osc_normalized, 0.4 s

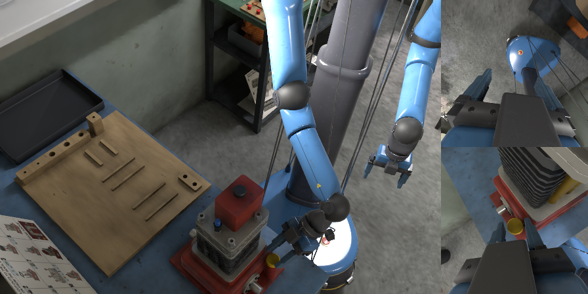R 531 -23 885, 43 -48 -76, -73 -68 1, 43. L 161 217 891, 0 0 -100, 0 -100 0, 94. Base. Camera 1106 5 2040, -59 -21 -78, -35 94 2

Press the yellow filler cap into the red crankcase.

[-0.132, 0.261, 0.335, 0.004, 0.004, 0.000, -0.76, 0.000, 0.000, 0.000, 0.000, 0.000, 0.000, -1.00, 0.000, 0.000, 0.000]
